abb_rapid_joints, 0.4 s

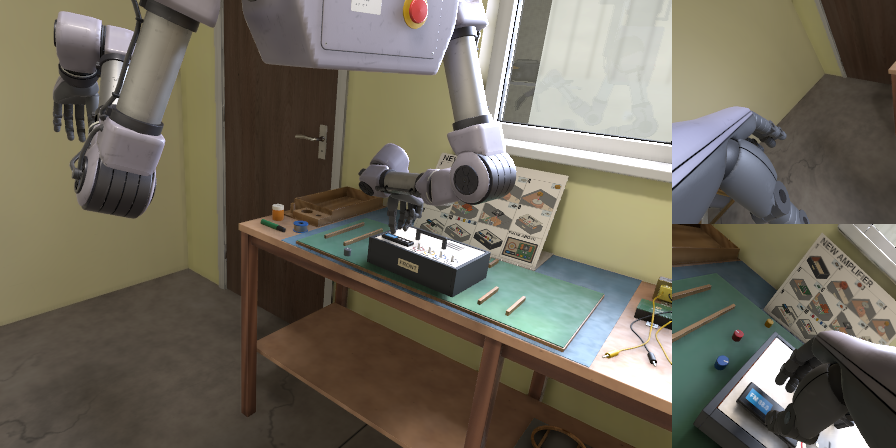R joints -28 5 109 -33 -73 82, 259 -390 123, 0 0 -100, 31 -95 0, 31, tips 15 24 124, 22 70 126, 5 70 125, -11 40 66, -27 38 60. L joints 3 19 133 16 -97 13, 440 320 354, 0 0 -100, -100 0 0, 96, tips 15 12 123, 26 -105 124, 5 -106 125, -16 -106 122, -40 -102 103. Torso joints 655. Base. Camera -635 445 536, 77 -54 -32, -55 -83 7
T_ROB_R: MoveAbsJ [-28.2,4.8,109.4,-32.6,-73.0,82.1], vmax, fine, tool0;
T_ROB_R: g_MoveTo 30.8;
T_ROB_R: Set_thumb [15.1,23.9,124.3];
T_ROB_R: Set_index [22.5,69.6,125.5];
T_ROB_R: Set_middle [5.0,69.6,125.4];
T_ROB_R: Set_ring [-11.3,40.0,65.7];
T_ROB_R: Set_little [-27.1,37.9,59.9];
T_ROB_L: MoveAbsJ [2.8,18.8,132.6,15.6,-96.8,12.7], vmax, fine, tool0;
T_ROB_L: g_MoveTo 96.0;
T_ROB_L: Set_thumb [15.0,12.0,123.1];
T_ROB_L: Set_index [25.9,-105.5,124.4];
T_ROB_L: Set_middle [5.0,-106.2,125.3];
T_ROB_L: Set_ring [-16.1,-106.3,121.7];
T_ROB_L: Set_little [-39.7,-102.0,103.2];
Set_torso [655.4];
Set_base [0.0,0.0,0.0];

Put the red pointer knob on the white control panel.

T_ROB_R: MoveAbsJ [-25.5,19.2,106.7,-14.4,-58.2,60.0], vmax, fine, tool0;
T_ROB_R: g_MoveTo 31.6;
T_ROB_R: Set_thumb [15.3,24.0,124.3];
T_ROB_R: Set_index [22.4,69.3,125.3];
T_ROB_R: Set_middle [5.0,69.4,125.4];
T_ROB_R: Set_ring [-11.3,40.0,65.6];
T_ROB_R: Set_little [-27.1,37.9,60.0];
T_ROB_L: MoveAbsJ [2.8,18.7,132.5,15.5,-96.8,12.7], vmax, fine, tool0;
T_ROB_L: Set_index [25.9,-105.4,124.4];
Set_base [0.0,-0.1,0.0];
